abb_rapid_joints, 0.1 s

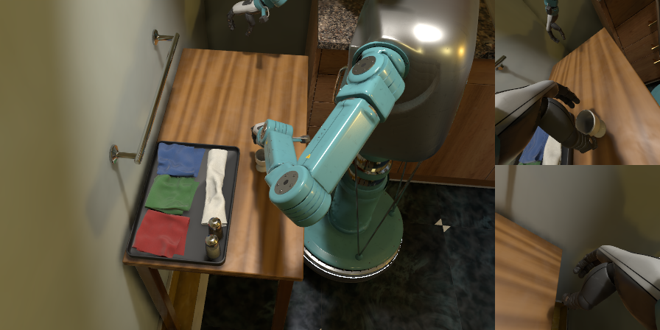R joints 99 46 -125 104 27 -52 101, 567 -258 122, 14 -2 -99, 98 -12 14, 45, tips 15 16 124, 21 77 125, 4 77 125. L joints 56 75 -93 135 31 -35 30, 314 208 82, 0 0 -100, -64 77 0, 74, tips 15 -2 124, 21 -91 125, 4 -92 125. Torso joints 304. Base. Camera 83 983 1107, 20 -56 -81, -94 -34 0
T_ROB_R: MoveAbsJ [99.2,46.3,-124.7,103.9,26.5,-51.7,100.7], vmax, fine, tool0;
T_ROB_R: g_MoveTo 45.4;
T_ROB_R: Set_thumb [15.5,16.4,124.1];
T_ROB_R: Set_index [20.8,76.6,125.2];
T_ROB_R: Set_middle [4.2,77.0,125.3];
T_ROB_L: MoveAbsJ [55.7,75.2,-92.8,135.5,30.7,-35.0,30.5], vmax, fine, tool0;
T_ROB_L: g_MoveTo 74.1;
T_ROB_L: Set_thumb [15.0,-2.2,124.1];
T_ROB_L: Set_index [21.5,-90.9,125.3];
T_ROB_L: Set_middle [4.2,-91.5,125.2];
Set_torso [304.2];
Set_base [0.0,0.0,0.0];

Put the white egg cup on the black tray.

T_ROB_R: g_MoveTo 45.3;
T_ROB_R: Set_thumb [15.6,16.3,124.1];
T_ROB_R: Set_index [20.8,76.0,125.2];
T_ROB_R: Set_middle [4.2,76.5,125.2];
T_ROB_L: MoveAbsJ [53.7,74.1,-93.0,133.3,28.0,-33.5,31.5], vmax, fine, tool0;
T_ROB_L: g_MoveTo 68.9;
T_ROB_L: Set_thumb [15.0,-5.9,124.2];
T_ROB_L: Set_index [20.9,-88.1,125.3];
T_ROB_L: Set_middle [4.1,-89.8,125.2];
Set_base [-0.1,0.0,0.0];
